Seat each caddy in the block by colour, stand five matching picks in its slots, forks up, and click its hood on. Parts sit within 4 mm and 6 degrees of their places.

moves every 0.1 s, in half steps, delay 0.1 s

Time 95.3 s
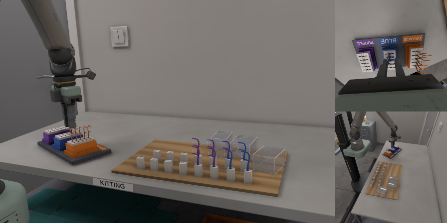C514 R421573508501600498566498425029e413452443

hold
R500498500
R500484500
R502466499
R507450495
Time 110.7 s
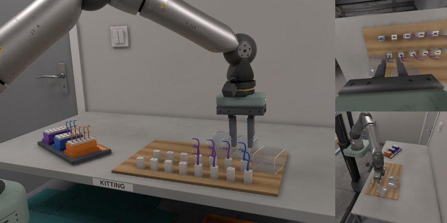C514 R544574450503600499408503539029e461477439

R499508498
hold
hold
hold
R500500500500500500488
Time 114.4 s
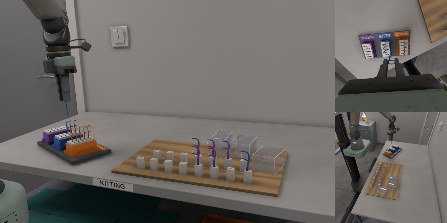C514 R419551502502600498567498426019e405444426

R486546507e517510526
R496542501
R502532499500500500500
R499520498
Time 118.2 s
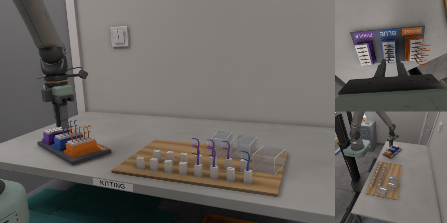C514 R416570503502600498567498426029e410450440

R516442492500504500500
R541448477500516500500
R569462461500532500500
R588478450501552502500
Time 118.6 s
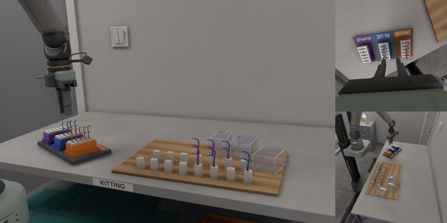C514 R423559500502600498560498420029e408446431

R596490447501564502500
R599498444500570500500
R601500444502572499500
R601500444502570499500
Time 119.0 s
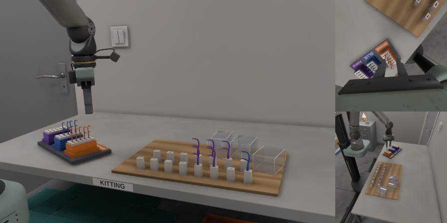C514 R444557488500600499515499401029e409445425

R599500444500570500500
R599500444499570498500
R601500444501570497500
R601502444502570499500
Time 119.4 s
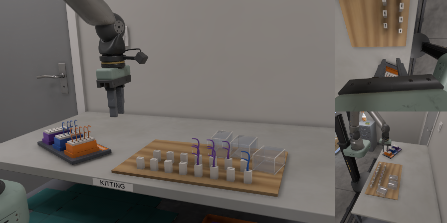C514 R467557476500600500462500408029e414445424

R602500445501570497500
R600500446501570497500
R599500444501570497500
R601500444499570498500e549520508
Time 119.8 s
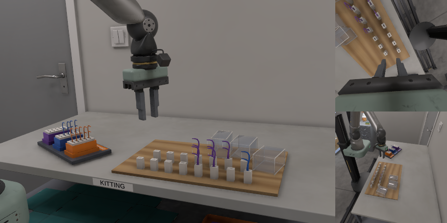C514 R489557464501600501419501441029e422448426

R601500444499570498500
R601500444501572497500
R600500446501570497500
R601500444499570498500
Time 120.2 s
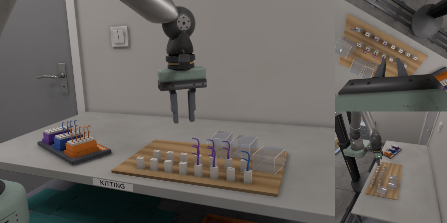C514 R512557451502600501400502492029e433453428

R601502444499568498500
R596504447499550498500
R588510450499532498500
R570522459499516498500
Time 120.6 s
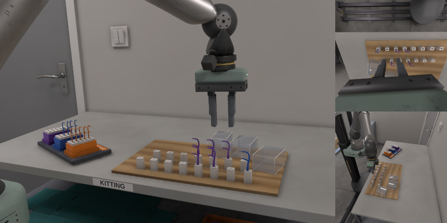C514 R533558439502600499406502535029e447462432

R551532471
R529534486
R511532494
R501522497
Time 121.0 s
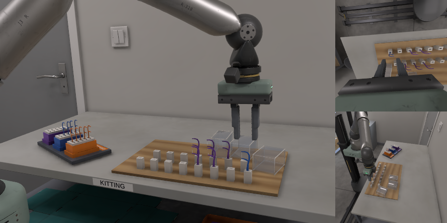C514 R543564434502600499408503539029e458470431

R500512500
R500506500
R498504501
R500502500
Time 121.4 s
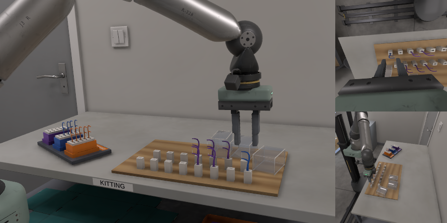C514 R543567434503600499408503539029e459471432

hold
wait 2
R501508502
R501518502
R501530502
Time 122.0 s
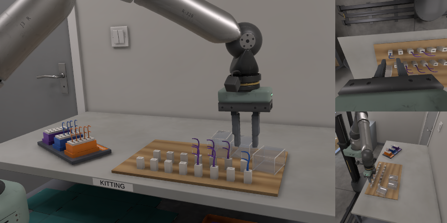C514 R543568434503600499408503539029e459472432

R500536500
R500532500
R500522500
hold
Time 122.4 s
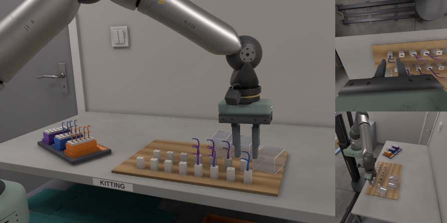C514 R543575434503600499408503539029e461474433

hold
R500500500
hold
R500500500500500500488
hold
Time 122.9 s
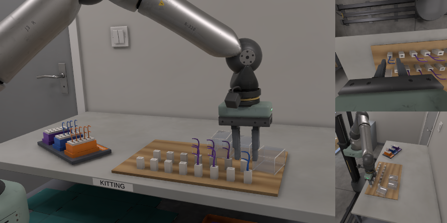C514 R543576434503600499408503539029e462475433

hold
hold
R500498500
R500484500
R500464500
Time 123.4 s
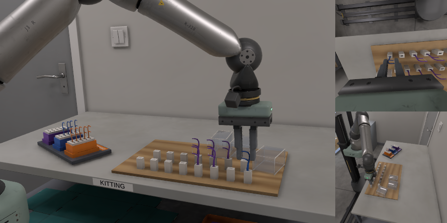C514 R543575434503600499408503539018e462475433

R496434501e479472488
R491412505500498500500e469464485
R473406514500488500500
R450414528498476501500
